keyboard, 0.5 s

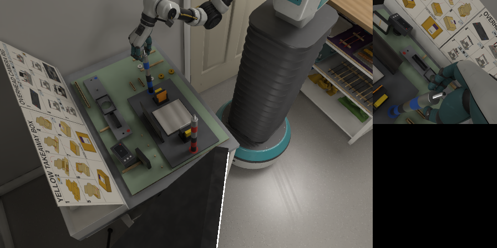R -190 875 889, 0 100 1, -69 1 -72, 28, tips 15 25 124, 24 68 126, 6 67 125, -10 40 60, -21 40 54. Base. Camera 1948, -1 85 53, 100 1 0

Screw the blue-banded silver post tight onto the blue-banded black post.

> d1 s1 q49 x10 thumb 0 5 0 index 0 -6 0 middle 0 -4 1 ring 0 1 5 little 0 0 3
